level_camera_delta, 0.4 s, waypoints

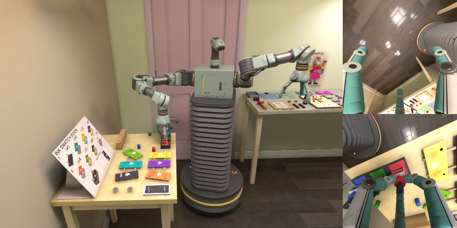R -70 699 1287, 0 100 1, -80 1 -60, 19, tips 0 -17 145, 16 8 145, -15 9 145. L 674 442 1216, 0 100 0, -97 0 25, 142, tips 0 82 147, 71 -41 147, -71 -41 147. Base. Camera 777, -1 39 92, 100 4 0

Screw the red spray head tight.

R500501500500619500485t500518491i477488486m523486485 L500500500500500500500
